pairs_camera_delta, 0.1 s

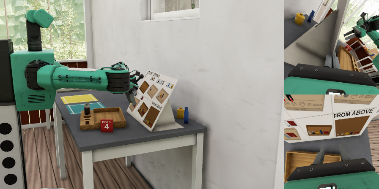R -56 43 1696, 35 87 35, 41 19 -89, 46. L -39 1 1973, 19 46 -86, -81 -42 -40, 3. Base. Camera 546, -1 -98 -22

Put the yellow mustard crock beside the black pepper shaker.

R: position x=+0 y=+0 z=+0 | L: position x=-8 y=-7 z=+20 rotation rx=-0.1 ry=-0.1 rz=-0.1 grip=-3 | base forward=+0 left=+0 turn_left=+0.0
